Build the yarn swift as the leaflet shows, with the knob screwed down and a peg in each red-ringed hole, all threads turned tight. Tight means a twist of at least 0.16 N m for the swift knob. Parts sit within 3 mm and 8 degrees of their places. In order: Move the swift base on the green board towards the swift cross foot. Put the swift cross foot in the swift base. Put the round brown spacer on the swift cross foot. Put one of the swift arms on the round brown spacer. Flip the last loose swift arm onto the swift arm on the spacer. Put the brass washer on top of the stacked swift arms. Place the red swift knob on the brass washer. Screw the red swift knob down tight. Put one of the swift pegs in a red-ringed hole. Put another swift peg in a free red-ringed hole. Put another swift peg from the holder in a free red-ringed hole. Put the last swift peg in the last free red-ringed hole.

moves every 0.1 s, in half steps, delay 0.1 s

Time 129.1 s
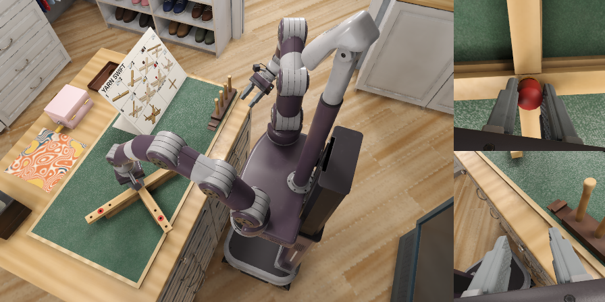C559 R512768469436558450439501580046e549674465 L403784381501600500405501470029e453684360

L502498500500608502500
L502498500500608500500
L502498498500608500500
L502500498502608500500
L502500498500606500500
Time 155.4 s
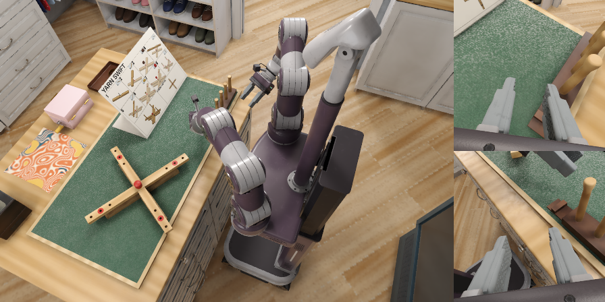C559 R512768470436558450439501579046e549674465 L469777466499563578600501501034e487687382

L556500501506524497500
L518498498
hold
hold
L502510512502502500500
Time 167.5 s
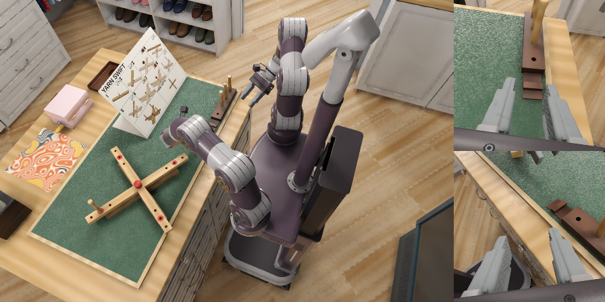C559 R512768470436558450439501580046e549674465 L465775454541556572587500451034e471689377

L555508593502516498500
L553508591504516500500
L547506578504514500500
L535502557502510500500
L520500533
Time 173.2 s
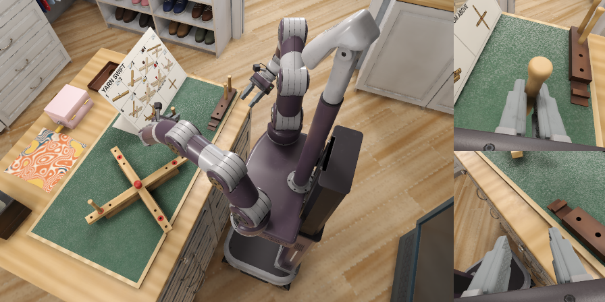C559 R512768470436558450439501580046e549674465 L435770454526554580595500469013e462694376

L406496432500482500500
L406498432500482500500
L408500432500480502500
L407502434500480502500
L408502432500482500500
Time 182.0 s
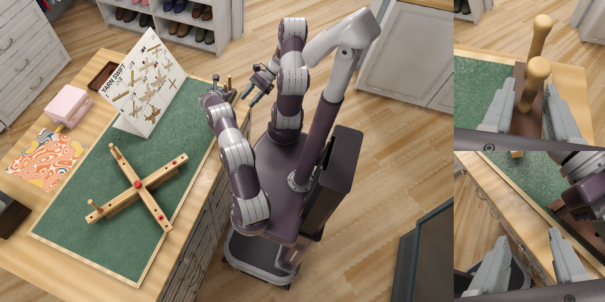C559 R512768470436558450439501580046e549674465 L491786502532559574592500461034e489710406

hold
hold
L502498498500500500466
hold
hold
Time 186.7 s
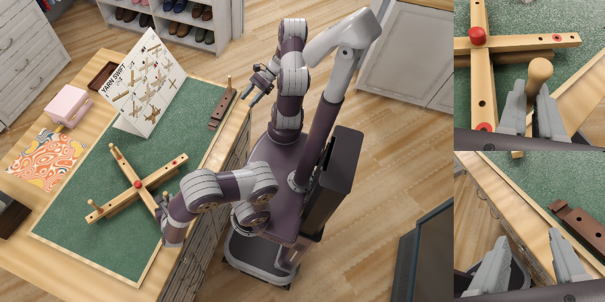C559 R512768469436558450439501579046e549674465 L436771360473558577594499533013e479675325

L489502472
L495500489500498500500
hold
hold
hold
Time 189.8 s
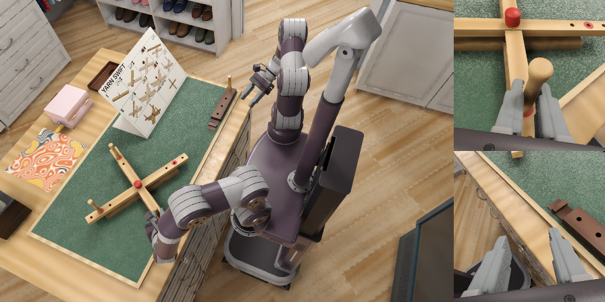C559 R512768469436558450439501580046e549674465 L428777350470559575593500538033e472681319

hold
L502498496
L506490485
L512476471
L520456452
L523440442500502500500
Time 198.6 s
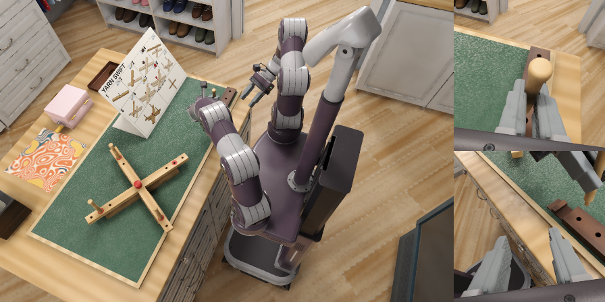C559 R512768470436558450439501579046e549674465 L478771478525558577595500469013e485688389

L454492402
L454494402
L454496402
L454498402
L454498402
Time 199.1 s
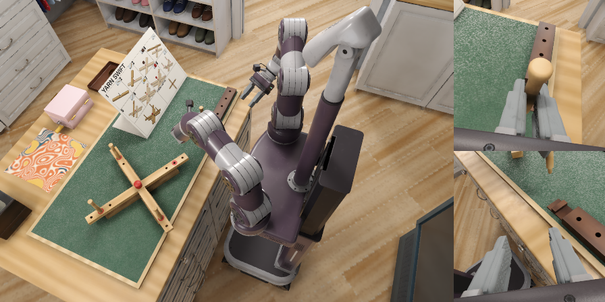C559 R512768469436558450439501579046e549674465 L466769453525558577595500469013e479682374

L454500402
L452502401500500500500
L452504401
L454504402
L455504406
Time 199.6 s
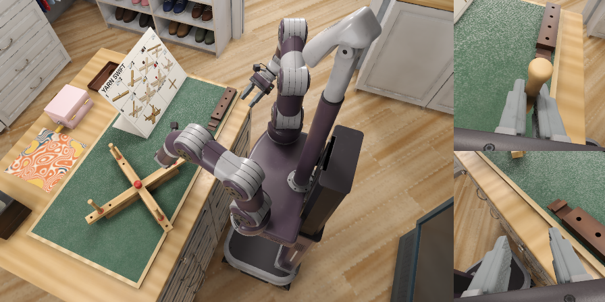C559 R512768470436558450439501579046e549674465 L453770428525558578595500470013e472679361

L459506412
L466504429
L478502453
L489500476
hold
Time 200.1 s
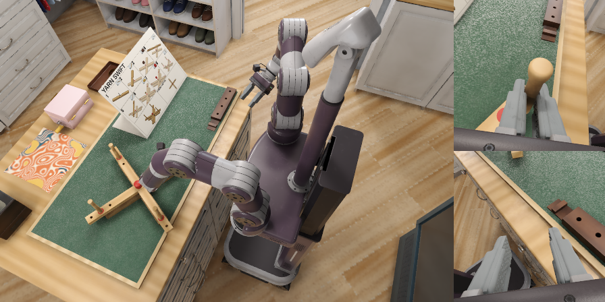C559 R512768469436558450439501580046e549674465 L444771408525558578595500469013e466680351

hold
hold
L488500502
L475502507
L471504508
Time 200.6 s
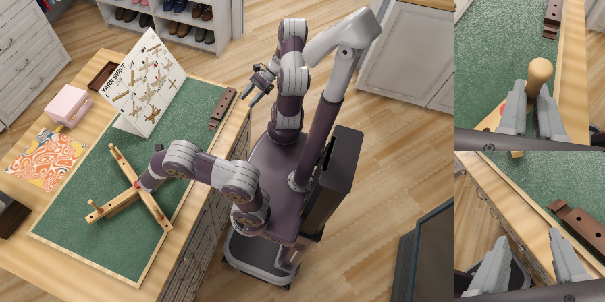C559 R512768469436558450439501580046e549674465 L442771408525558577595500469013e465681351

L477504507500500500500
L490508503
L498510500
L500512498
L502512498
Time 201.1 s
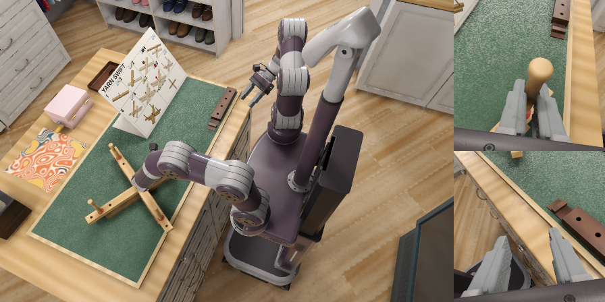C559 R512768469436558450439501580046e549674465 L437773410526558577595499469013e461684352

L502512498
L502512498
L500512498
L500510498
L500506498
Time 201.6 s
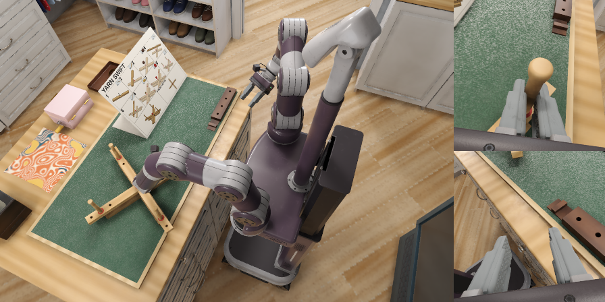C559 R512768469436558450439501580046e549674465 L437777410526558577595499469013e460686353

hold
hold
hold
L500500496500500500521
L499498494
L496488485
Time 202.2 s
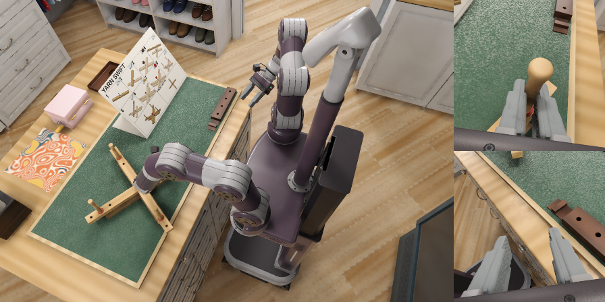C559 R512768469436558450439501580046e549674465 L437778410526558577595499469018e459687353

L494476471
L486458450
L480442435
L483422439
L488406454
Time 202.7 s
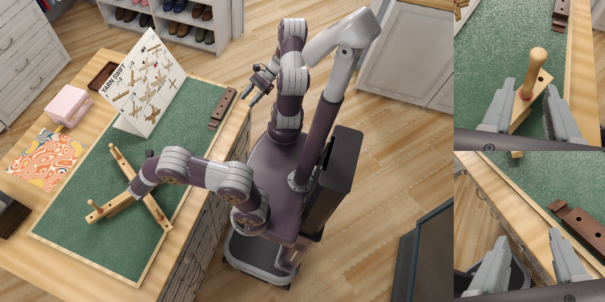C559 R512768469436558450439501579046e549674465 L434770401525558577595500469034e461682347

L490398467
L493404473
L497424479
L498448486
L499472492
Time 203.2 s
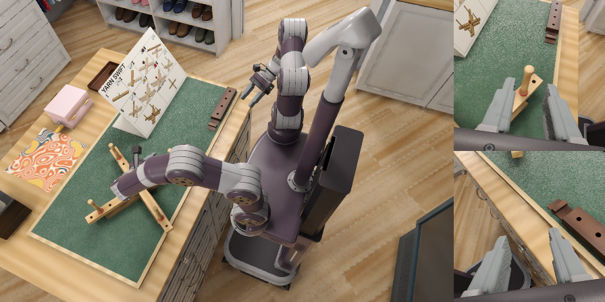C559 R512768469436558450439501579046e549674465 L431747392525558577595500469034e470670341

hold
hold
hold
hold
hold
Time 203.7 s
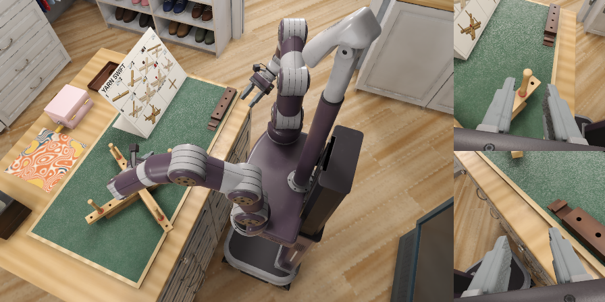C559 R512768469436558450439501580046e549674465 L431744391526558577595500469034e471669341

L500498498
hold
hold
hold
hold
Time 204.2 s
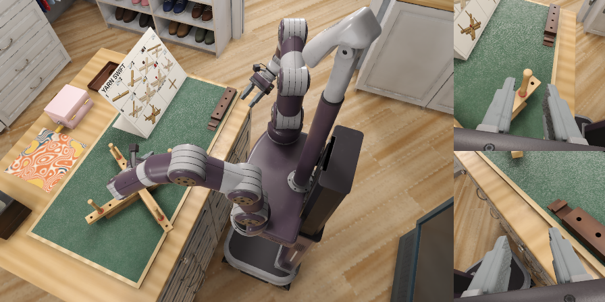C559 R512768469436558450439501580046e549674465 L431744391526558577595500469034e471669341

done
